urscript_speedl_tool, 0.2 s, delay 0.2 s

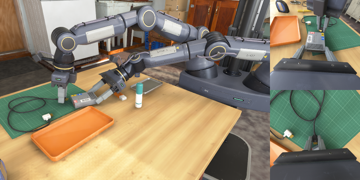R -260 368 609, -17 99 1, -5 -2 100, 19. L -145 376 647, -74 50 -46, -53 0 85, 70. Camera 395, 2 47 88, 100 -4 0

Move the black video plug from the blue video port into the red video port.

speedl(in_tool([-0.027, -0.058, 0.003, 0.10, 0.01, -0.67]), a=5) # right
rq_move(255) # right
speedl(in_tool([0.000, 0.000, 0.000, 0.00, 0.00, 0.00]), a=5) # left
rq_move(117) # left
